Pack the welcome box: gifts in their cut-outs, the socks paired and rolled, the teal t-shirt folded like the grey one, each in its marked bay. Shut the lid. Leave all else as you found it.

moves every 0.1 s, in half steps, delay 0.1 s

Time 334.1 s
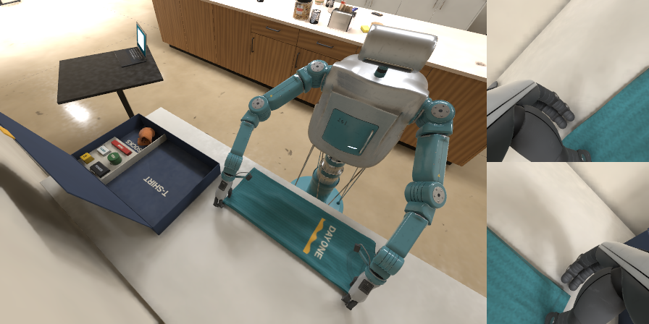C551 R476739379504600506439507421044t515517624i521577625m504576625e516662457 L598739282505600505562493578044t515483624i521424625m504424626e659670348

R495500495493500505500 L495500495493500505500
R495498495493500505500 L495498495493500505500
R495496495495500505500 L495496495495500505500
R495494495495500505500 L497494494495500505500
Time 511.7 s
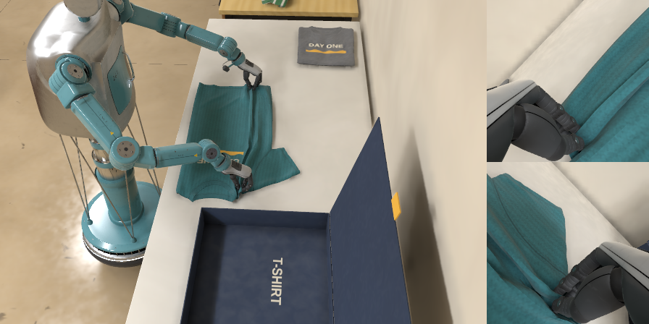C545 R490854570501600500600499492001t515535625i522550626m504552626e398789548 L501854720502600500400502508000t516464625i522450626m505452626e411792752

R483454499501500507500 L483454504501500507500
R481456498501500507500 L481456503499500506500
R478456501499500506500 L478456506499500506500
R475458502499500506500 L475458507501500507500
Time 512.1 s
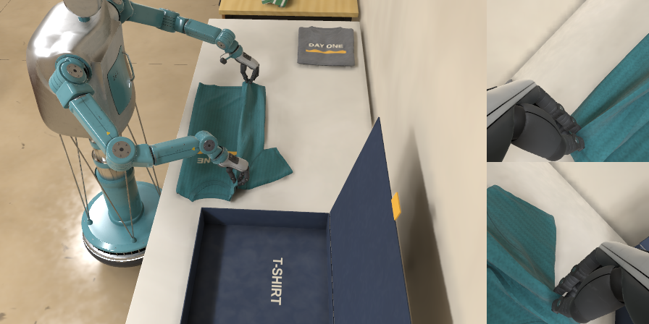C545 R486845569497600500600503492001t515535625i522550626m504552626e396786544 L498845721497600500400497508000t516464625i522450626m505452626e410789756

R474460500499500506500 L474460504
R473460502502500505500 L474460504500500504500
R471460501502500505500 L472460505499498506500
R471462501500500504500 L472460505499500506500
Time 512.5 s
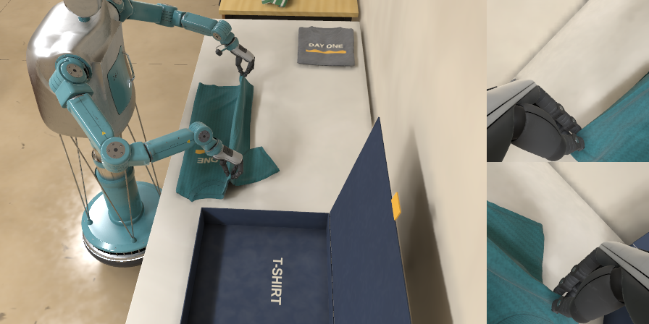C545 R480836570493600500599507492001t515535625i522550626m504552626e394782539 L492836722494600501401494508000t516464625i522450626m505452626e408785761

R471462501500500504500 L472462505499500506500e492476523
R469462502499500506500 L470464504500500504500
R469464502 L468464504500500504500
R467466501500500504500 L467464506500500504500
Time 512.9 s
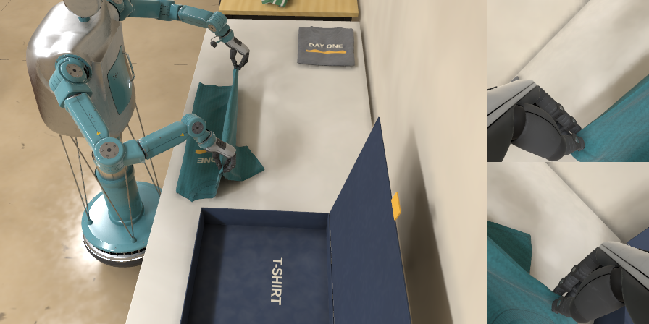C545 R474828570490599501599510492001t515535625i522550626m504552626e391779535 L486828723490600501401490508000t516465625i522450626m505452626e406781766

R467464501502500505500 L469464506501500507500
R469464502501500507500e490476483 L470464504
R469464502 L470464504500500504500
R468464504499500506500 L467464506499500506500
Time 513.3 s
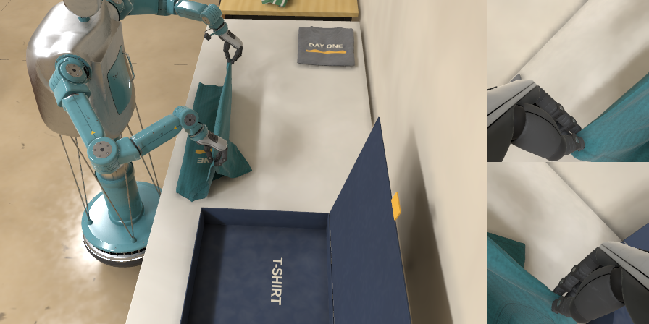C545 R467820570487599501599513492001t515535625i522550626m504552626e388775532 L479820724487599501401487508000t516465625i522450626m505452626e403777770

R468464504501500507500 L467464506499500506500
R469464502501500507500 L470464504501500507500
R469464502 L468464504501500507500
R468464504500498504500 L468464504499500506500
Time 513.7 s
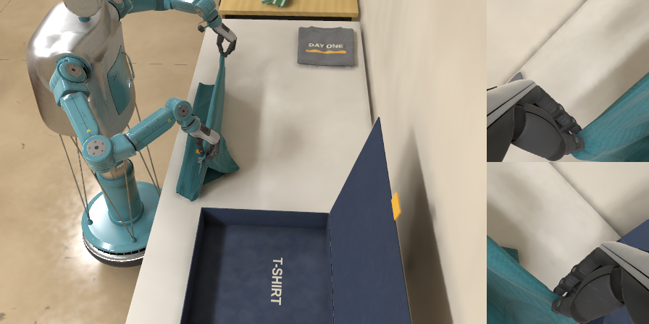C545 R460812571483598501598517492001t515535625i522550626m504552626e386771529 L472813725483599502402483508000t516465625i522450626m505452626e401773773

R466464503501500507500 L467464506499500506500
R466466503501500507500 L467466506501500507500
R466466503501500507500 L468468504501500507500
R466466503501500507500 L466466503499500506500
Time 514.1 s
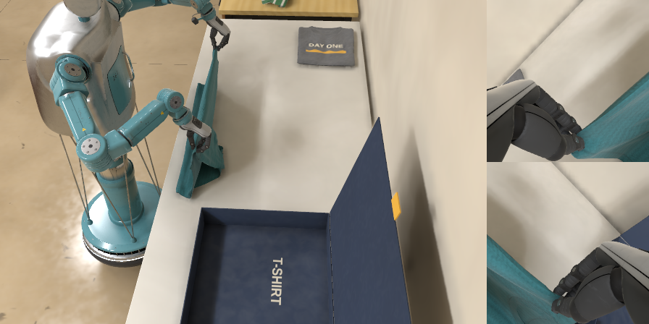C545 R452805572479598502597521492001t515535625i522550626m504552626e384767527 L464805726479598502403479508000t516465625i522450626m505452626e399769776

R466466503499500508500 L465466505499500506500
R466468503499500508500 L465468505501500507500
R470470504501500507500 L470470504501500507500
R472474503 L472474503499500506500
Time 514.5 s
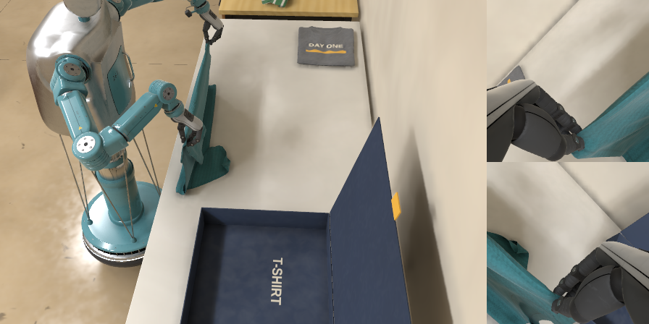C545 R445798573474597502596526492001t515535625i522550626m504552626e382764525 L457798727474597502404474508000t516465625i522450626m505452626e397766778

R480482502500500504500 L480480502500500504500
R487486501 L487486501
hold
R498498499 L497498501
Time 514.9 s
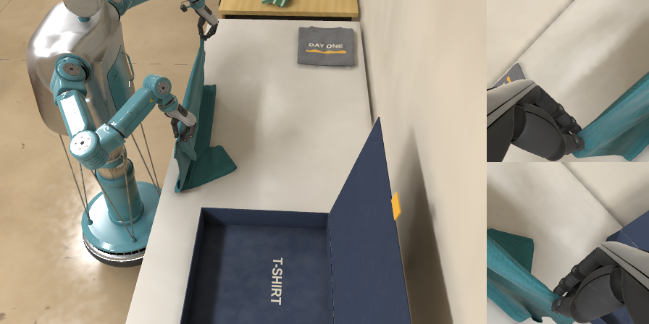C545 R440793573471596502595529492001t515535625i522550626m504552626e381762525 L452793727472596502404472508000t516465625i522450626m505452626e396763779

hold
hold
hold
hold
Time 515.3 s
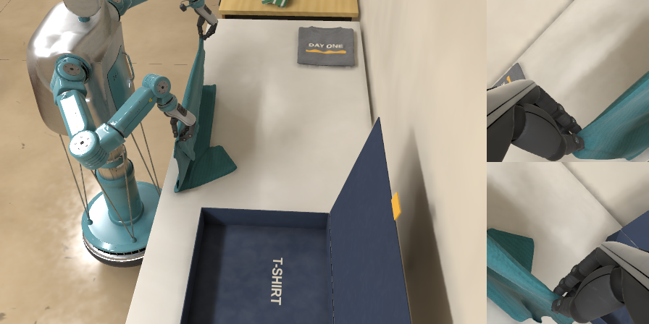C545 R440793573471596502595529492001t515535625i522550626m504552626e381762524 L452793727472596502404471508000t516465625i522450626m505452626e396763779

hold
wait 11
L502502501
R506508501 L506508501
R513516499 L512516498
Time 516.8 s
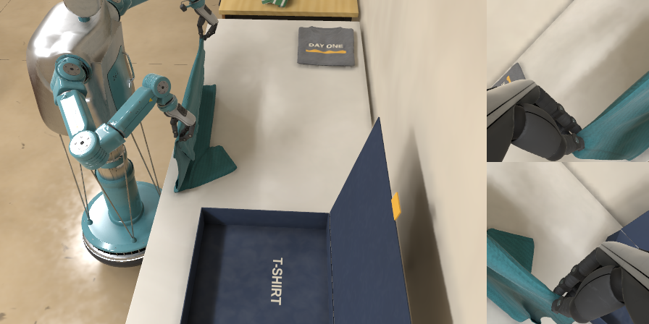C545 R440793573471596502595529492001t515535625i522550626m504552626e381762524 L452793727472596502404471508000t516465625i522450626m505452626e396763779

R520528498499500497500 L520528498499500497500
R526534496500500496500 L525536498500500496500
R528538497500500496500 L528538497500500496500
R528540497500500496500 L529538497500500496500
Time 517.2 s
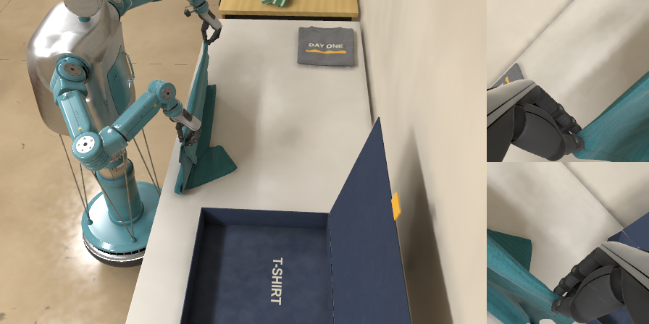C545 R445799573473596502596527492001t515535625i522550626m504552626e382765525 L456800727473596502404473507000t516465625i522450626m505452626e397766778

R528540497500498496500 L529538497500500496500
R528538497500500496500 L528538497500500496500
R528538497500500496500 L528538497
R528540497 L528538497500500496500
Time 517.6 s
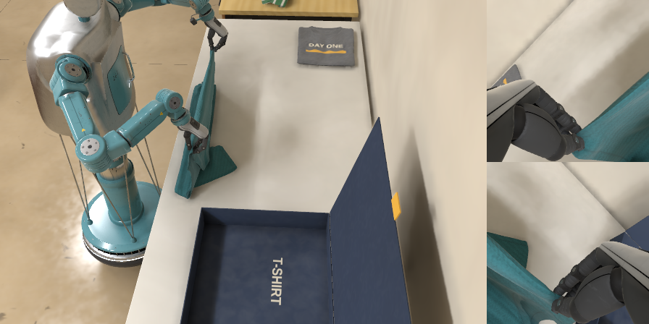C545 R451808572476597502597525492001t515535625i522550626m504552626e383768527 L463808726476597502403476508000t516465625i522450626m505452626e398770776

R528540495499500497500 L527540498
R528538497500500496500 L527540498500500496500
R528538497500500496500 L529538497
R528538497500500496500e509510508 L529538497
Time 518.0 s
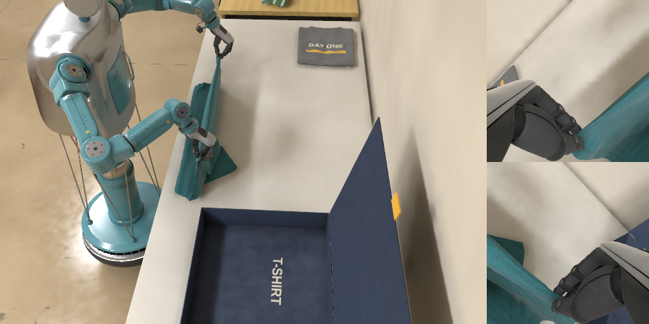C545 R457816571478597502597522492001t515535625i522550626m504552626e385772529 L469816726478598502403478508000t516465625i522450626m505452626e400774774

R529538497 L528540497499500497500e510512487
R529538497499500497500 L528538497500502496500
R528538497499500497500 L529536497500500496500
R528538495500500496500 L530538496500500496500
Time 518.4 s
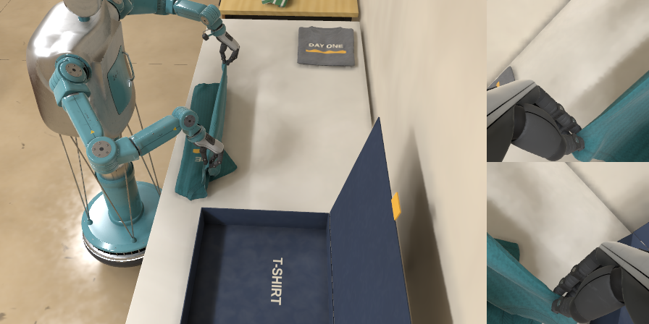C545 R463823571479598502597521492001t515535625i522550626m504552626e388775532 L474824725479598502402479508000t516465625i522450626m505452626e402777771

R530538496500500496500 L529538497
R529538497500500496500 L529538497500500496500
R531536498500500496500 L532536496500500496500
R532534496 L532534496
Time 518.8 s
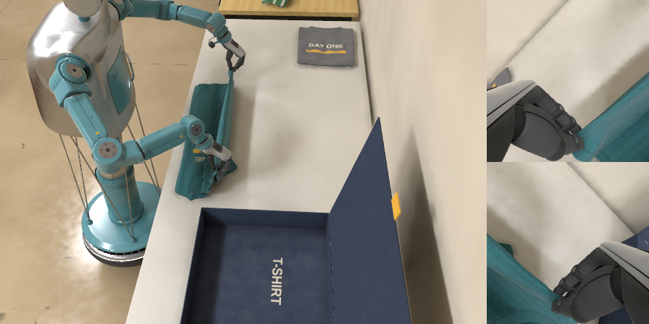C545 R470833570482598502598518492001t515535625i522550626m504552626e390779535 L482833724482598501402482508000t516465625i522450626m505452626e405781766

R532534496500500496500 L534532497500500496500
R535534495 L534534497
R535532495500500496500 L534534497500500496500
R537532496 L535532495
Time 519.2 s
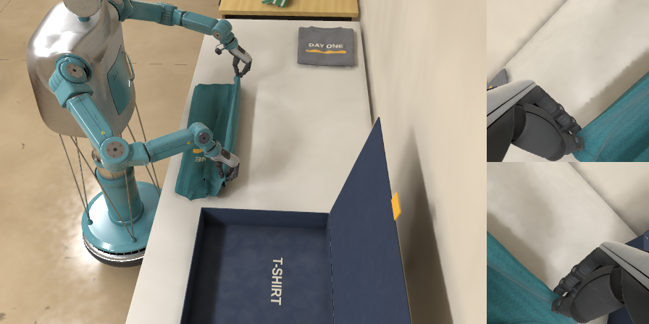C545 R477840569484599502598516492001t515535625i522550626m504552626e394782539 L489840723484599501402484508000t516464625i522450626m505452626e408785761

R534532497499500497500 L534532497502500496500
R534532497500500496500 L534532497500500496500
R535532495500500496500 L537532496500500496500
R535532495498500495500 L537532496500500496500
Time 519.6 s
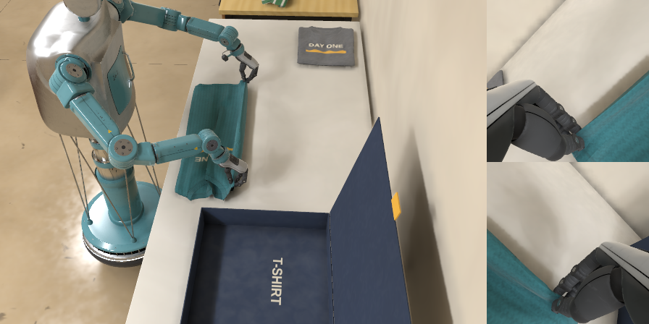C545 R484846569486599502599514492001t515535625i522550626m504552626e398785545 L495846723486599501401486508000t516464625i522450626m505452626e412788755

R532528496498500495500 L532528496501500494500
R528524497499500493500 L528524497501500494500
R521516496 L522516499500500496500
R516512498500500496500 L516510498500500496500
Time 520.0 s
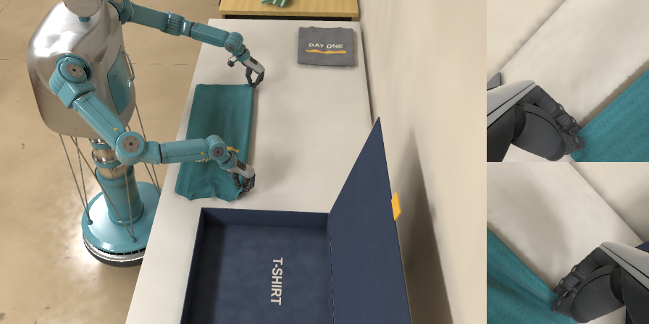C545 R491853568490600501599510492001t515535625i522550626m504552626e403787551 L503853722490599501401490508000t516464625i522450626m505452626e416789748

L506506501
hold
hold
hold
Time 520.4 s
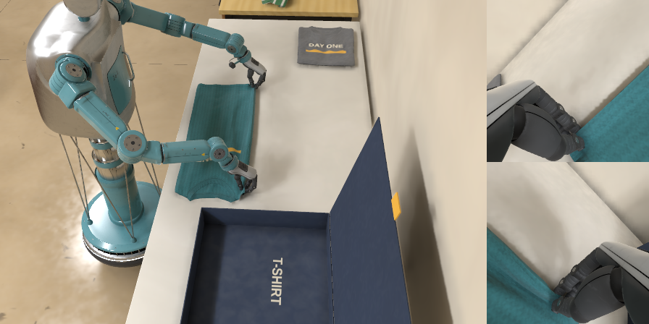C545 R493854568492600501599508492001t515535625i522550626m504552626e404787553 L505854722492600501401491508000t516464625i522450626m505452626e417790746

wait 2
Rm501490494 Lt503469486i497520490
Rt502520492i498490496m501498497 Lt502480492i498510495m500502497
Rt501499498i499510500m500513499 Lt500501498i500488501m499485500
Rt500483500i499521501m500522500 Lt499517500i500478501m499471502
Rt500479500i500525499m500519500 Lt499521500i500478500m500475500
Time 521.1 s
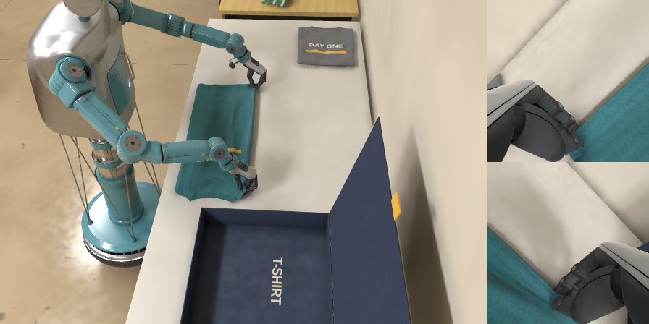C545 R493854568492600501599509492006t515536624i522554626m504559625e404787553 L504854722491600501401491508003t516463623i521445626m504444625e417790746

Ri499520499m500514500 Li500482499
Rt500493500i499509499m500506500 L501500498t500508500i500492499
Ri499502500 Lt500502500
hold
